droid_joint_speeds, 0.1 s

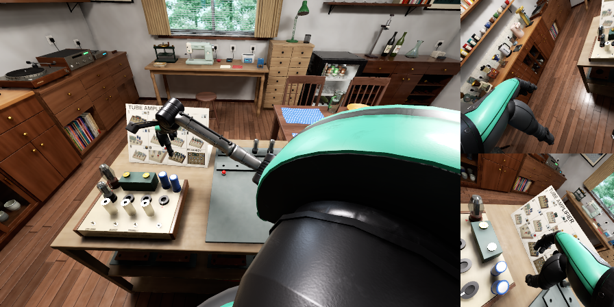R joints 31 34 -18 96 21 -82 34, 571 -309 235, 2 0 -100, 96 -29 2, 56, tips 15 11 125, 24 82 125, 6 83 126, -10 41 66, -22 39 60. L joints 10 62 46 127 78 -116 17, 311 413 494, 0 0 -100, -100 0 0, 96, tips 15 12 123, 21 -106 124, 4 -106 125, -13 -107 122, -28 -104 102. Torso joints 373. Base. Head -50 40. Camera 64 -65 660, 47 -58 -66, -77 -64 2

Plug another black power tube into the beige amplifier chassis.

[-0.41, 0.42, 0.37, 0.24, 0.16, 0.02, 0.16, 0.42, 0.000, 0.000, 0.000, 0.000, 0.000, 0.000, 0.000, 0.000, 0.000, 0.000, 0.000, 0.000, 0.000, 0.000, 0.000, 0.01, 0.01, 0.00, 0.00, 0.01, 0.00, 0.00, 0.00, 0.000, 0.000, 0.000, 0.000, 0.000, 0.000, 0.000, 0.000, 0.000, 0.000, 0.000, 0.000, 0.000, 0.000, 0.000, -0.003, 0.000, 0.000, 0.00, 0.00, 0.00]
